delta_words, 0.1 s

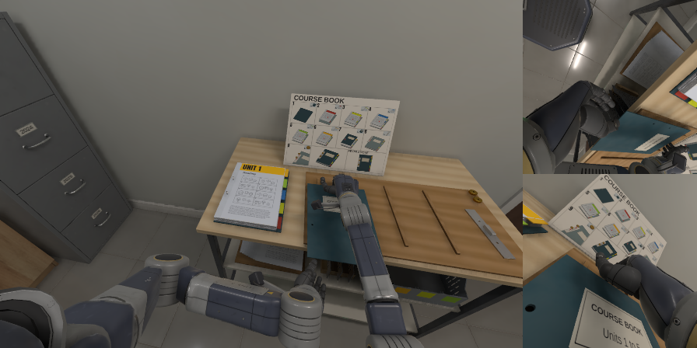R 283 577 560, 13 82 56, 13 -57 81, 0, tips 69 76 86, 21 67 126, 4 68 125, -13 65 122, -27 68 109. L 134 568 252, 49 27 83, 14 -96 23, 26, tips 15 -26 125, 21 -67 126, 4 -68 125, -12 -68 122, -28 -70 109. Base. Camera 595, 0 66 75, 100 0 0

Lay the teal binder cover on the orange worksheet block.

R down 1 tipaway 0t500500501i499499499m500499500r500500500l502500500 Lt500501499i500500500m500501501r500500500l500500500 B500500500
